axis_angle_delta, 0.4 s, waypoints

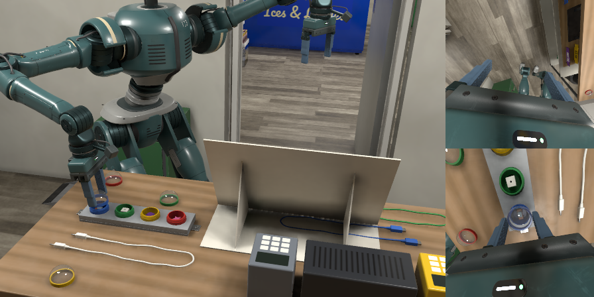R 394 -463 840, 12 8 -99, 56 -83 0, 51. L 500 290 1095, 0 0 -100, 0 -100 0, 110. Base. Camera 1387 -963 1492, -65 62 -43, 69 73 1

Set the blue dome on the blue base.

right position: 0.1 0.1 -0.4; gripper: 4.9
base: 0.0 0.0 0.0
